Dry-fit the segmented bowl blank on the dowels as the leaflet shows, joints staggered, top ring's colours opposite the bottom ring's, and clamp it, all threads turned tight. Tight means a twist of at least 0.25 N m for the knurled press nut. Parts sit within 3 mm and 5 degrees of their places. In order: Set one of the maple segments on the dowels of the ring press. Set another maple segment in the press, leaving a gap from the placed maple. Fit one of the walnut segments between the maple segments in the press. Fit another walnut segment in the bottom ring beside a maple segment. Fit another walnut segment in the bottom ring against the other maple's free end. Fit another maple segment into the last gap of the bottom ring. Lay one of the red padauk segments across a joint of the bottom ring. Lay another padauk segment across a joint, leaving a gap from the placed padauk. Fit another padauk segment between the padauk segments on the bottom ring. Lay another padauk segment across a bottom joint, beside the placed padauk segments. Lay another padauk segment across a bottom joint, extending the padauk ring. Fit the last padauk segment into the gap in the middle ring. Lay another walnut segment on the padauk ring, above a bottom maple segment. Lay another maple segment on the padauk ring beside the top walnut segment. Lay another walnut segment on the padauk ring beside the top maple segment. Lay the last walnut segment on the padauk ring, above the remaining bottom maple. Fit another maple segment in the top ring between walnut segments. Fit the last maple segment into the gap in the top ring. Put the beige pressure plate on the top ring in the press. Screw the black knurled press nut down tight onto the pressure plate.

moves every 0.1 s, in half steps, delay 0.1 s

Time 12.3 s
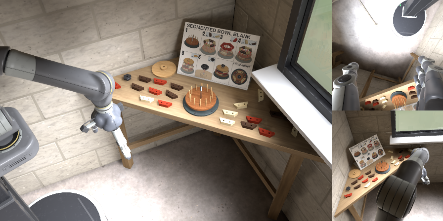C549 R437752441500600500438500578152t500408676i530590678m500590678r470590678e345647439

hold
B501500498
B503500492
B507500484
B511500476
B514500468
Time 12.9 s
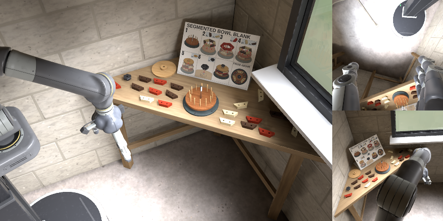C549 R438752438500600500441500580152t500408676i530590678m500590678r470590678e346647439

R501500498 B516499461
B519499454
B523499449
B525499443
B527498436
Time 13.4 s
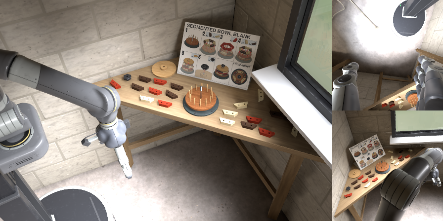C549 R444752421500600500455500589152t500408676i530590678m500590678r470590678e352647439

R499500497 B529498431
B531498429
B533498426
B534498423
B535497420
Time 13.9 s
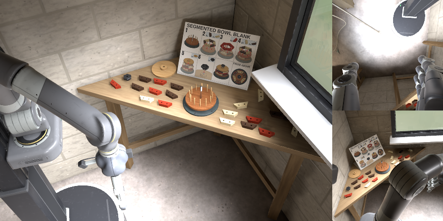C549 R446752394500600500481500598152t500408676i530590678m500590678r470590678e363647436

B535497418
B535497420
B535497421
B535497421
B534497423
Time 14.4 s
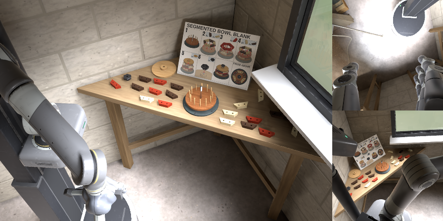C549 R440752363500600500513500599152t500408676i530590678m500590678r470590678e374647429

B532497426
B531498430
B529498434
B527498437
B525498442
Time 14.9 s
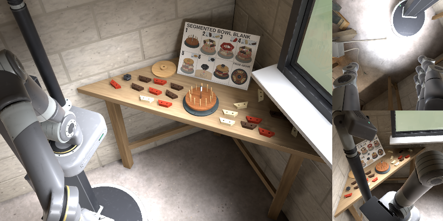C549 R427752339500600500540500592152t500408676i530590678m500590678r470590678e382647421

B523498450
B520499456
R502500501 B516499463
B513499468
B510499475
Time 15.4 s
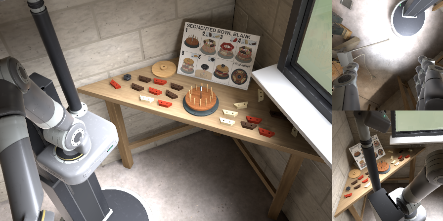C549 R416752326500600500555500584152t500408676i530590678m500590678r470590678e385647414

B507499484
R501500503 B503499492
R501498503 B501499499
B503499506
B507499515
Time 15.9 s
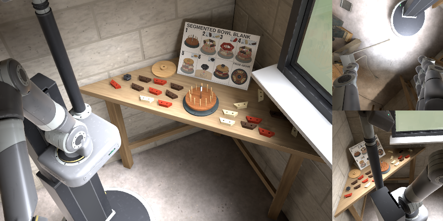C549 R413751323500600500558500581152t500408676i530590678m500590678r470590678e386647412

B511500525
R504502499 B514500534
B517500541
R502500501 B519500548
B522501556
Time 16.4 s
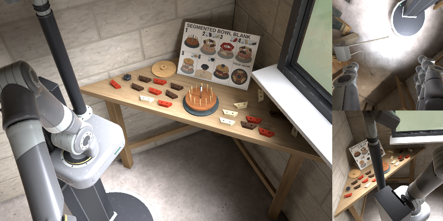C549 R433752323500600500549500587152t500408676i530590678m500590678r470590678e395647409

B526501563
B528501569
B530502575
B532502580
R501500503 B533503582
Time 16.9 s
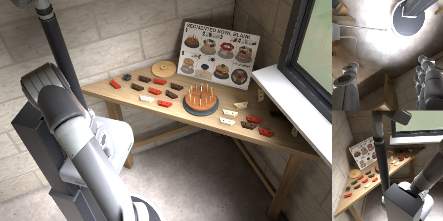C549 R474752331500600500527500596152t500408676i530590678m500590678r470590678e416647405

B534503585
R501498503 B536503586
B536504586
B536504587
B536504583
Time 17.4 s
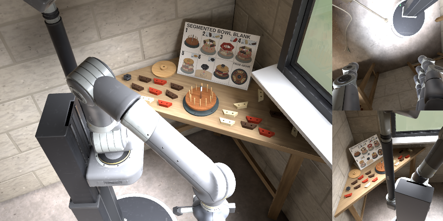C549 R524752356500600500496500600152t500408676i530590678m500590678r470590678e445647408

B536504581
B534504578
B533503574
R498500499 B531503569
B529503566
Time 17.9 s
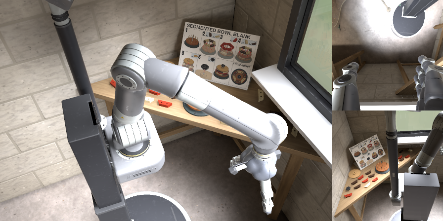C549 R561752394500600500466500594152t500408676i530590678m500590678r470590678e471647420

B527503561
B525502554
B523502548
B520502543
R499500497 B516502536
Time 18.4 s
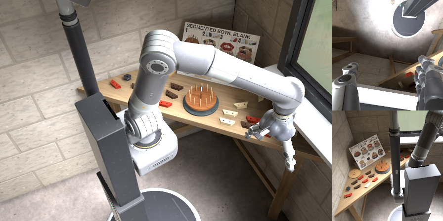C549 R582752428500600500446500584152t500408676i530590678m500590678r470590678e488647434

B512502528
B509501521
B506501514
R499500497 B503501508
hold
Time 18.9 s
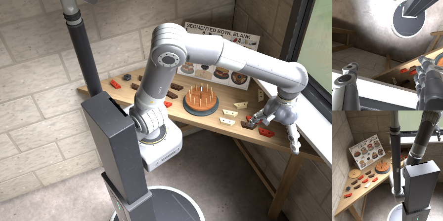C549 R587752441500600500439500579152t500408676i530590678m500590678r470590678e494647441

hold
R500498500
hold
hold
R500500500
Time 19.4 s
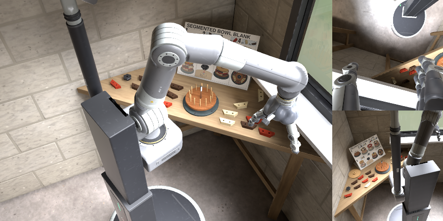C549 R587752442500600500439500579152t500408676i530590678m500590678r470590678e494647441

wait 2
B500500500
R500498500
Re497508503
Re494516506
Re491522508
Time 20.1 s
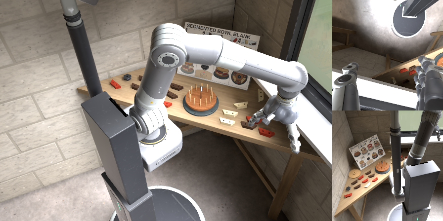C549 R587752442500600500439500579152t500408676i530590678m500590678r470590678e494648442

Re491524508
Re491526508
Re491530508
Re491534510
Re491536510
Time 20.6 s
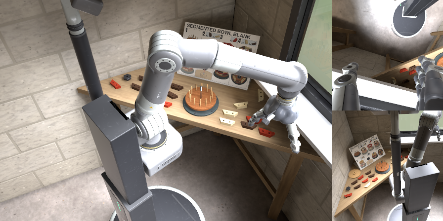C549 R587752442500600500439500579152t500408676i530590678m500590678r470590678e492655444

R500498500e491538508
Re494538506
Re494538506
Re496538507
Re496538505
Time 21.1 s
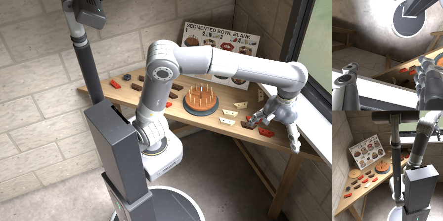C549 R587751442500600500439500579152t500408676i530590678m500590678r470590678e489665446

Re497538503
Re497536501
R500502500e499530502
Re499524502
Re500518500
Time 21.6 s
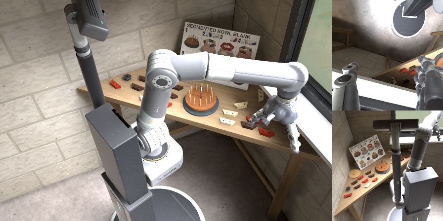C549 R587751442500600500439500579152t500408676i530590678m500590678r470590678e488675448

R500502500
Re501508498
hold
hold
hold
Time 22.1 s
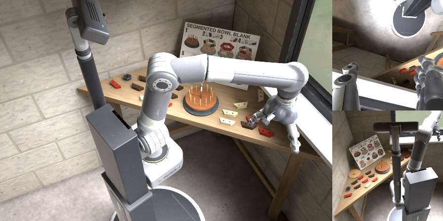C549 R587752442500600500439500579152t500408676i530590678m500590678r470590678e488678448

hold
Ri500502499r500502499
Ri500510495r500510495
Ri500520490r500520490
Ri500523487r500523487
Ri500524484r500524484
hold
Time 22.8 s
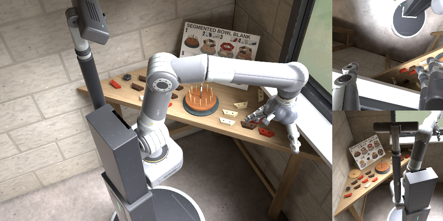C549 R587752442500600500439500579152t500407676i530611668m500590678r470611668e488678448

Ri500511491r500511491
Ri500505496r500505496
hold
R499500510t500508500m500493500
R497500530501502498500t500512500m500488500
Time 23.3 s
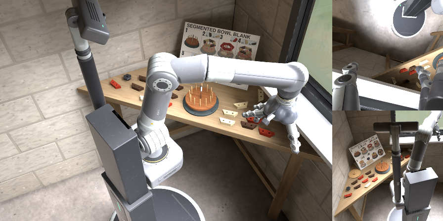C549 R587752442500600500439500579152t500408676i530625657m500590678r470625657e488678448

R495510555501504498500t500511500m500489500
R492532577501504498500t500509499m500490499
R491550589503506497500t500508499m500490499
R491560594503506497500t500507500m500489500
R491564596503506497500t500507500m500488500
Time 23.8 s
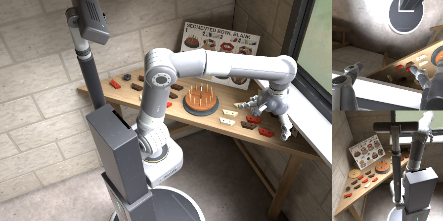C549 R585760461502600501443500582125t500423676i530625657m500571678r470625657e486677452

R492566598504506495500t500507500m500488500
R490566598504508495500t500507500m500488500
R490566598504508493500t500508500m500488500
R490566598504510493500t500508499m500488500
R490566598504510493500t500509500m500488500
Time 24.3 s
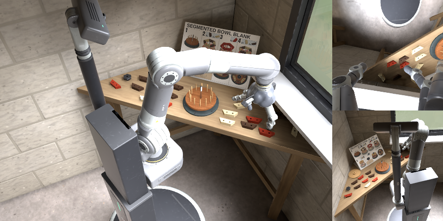C549 R583778488506600503449501586098t500433676i530625657m500554678r470625657e489678454

R490566598506510494500t500509500m500488500
R492566598507512492500t500510500m500488500e549514499
R492566598505512491500t500510500m500488500e553516506
R490566598506514489500t500510500m500488500e555518517
R490568598506514489500t500511500m500495500e556520530
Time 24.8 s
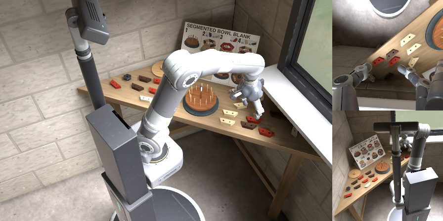C549 R580797515513599505460501592067t500446676i530625657m500536678r470625657e503681455

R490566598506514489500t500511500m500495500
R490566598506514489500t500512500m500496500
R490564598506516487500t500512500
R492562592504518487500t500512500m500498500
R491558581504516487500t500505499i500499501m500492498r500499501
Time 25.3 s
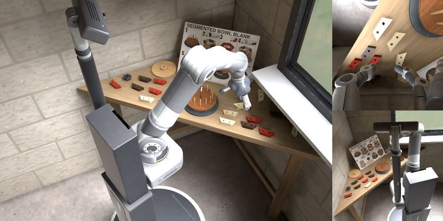C549 R578815541523597506475500597044t500461676i530625657m500529678r470625657e518688468

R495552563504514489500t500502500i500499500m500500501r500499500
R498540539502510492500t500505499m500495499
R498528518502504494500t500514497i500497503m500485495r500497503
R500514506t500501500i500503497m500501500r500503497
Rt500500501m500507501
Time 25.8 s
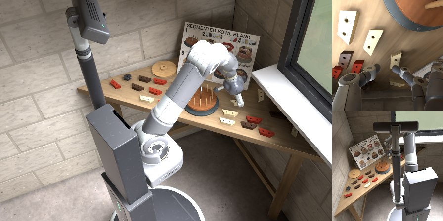C549 R577826554530595505484500599023t500472675i530620661m500518675r470620661e523695483

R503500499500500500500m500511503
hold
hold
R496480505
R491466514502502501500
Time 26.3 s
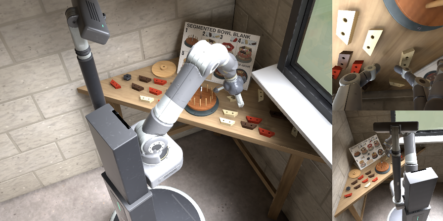C549 R577826554530595505484500599036t500469676i530624657m500528678r470624657e523695484

R481478534508502501500
R474502550510502501500e504508514
R479520540506504502500
R490524518504502501500
R497514503
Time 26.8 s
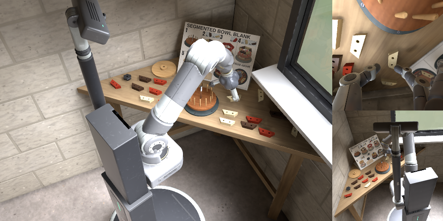C549 R572825563530595509487495599036t500469676i530624657m500528678r470624657e522695486

hold
R500500500
hold
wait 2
R497482501501496498500t500498500m500503500
R497466503499488497500
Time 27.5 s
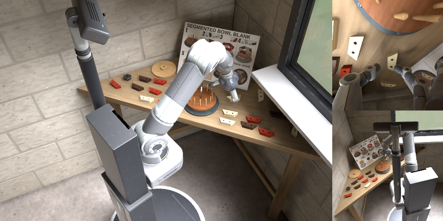C549 R572826563530595510486494599036t500469676i530624657m500528678r470624657e523696486

R494476506499474496500
R490498512500460494500
R489508513501458492500
R490508512501462492500
R494514506499474496500
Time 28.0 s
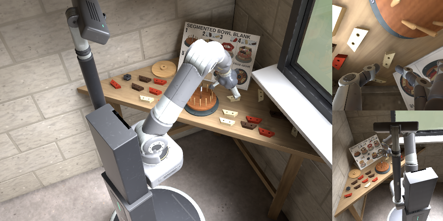C549 R570822566531593518460495592040t500467676i530624657m500531678r470624657e521694483

R497522503501486498500
R499516502
hold
hold
hold
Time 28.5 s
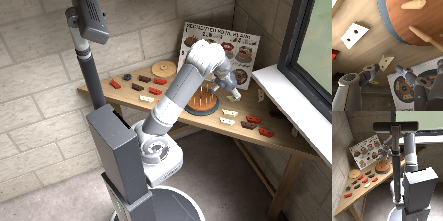C549 R569826567530593522448497585041t500467676i530624657m500531678r470624657e522695483

hold
R498512499
R498524499
R498530499
R501530498
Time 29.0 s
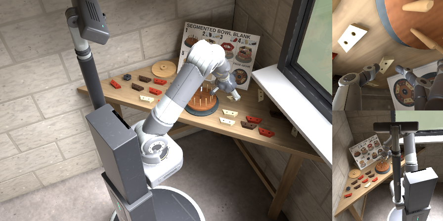C549 R568829567530593522448496585041t500467676i530624657m500531678r470624657e523695485

R500524500
R500516500
R500508500
hold
hold
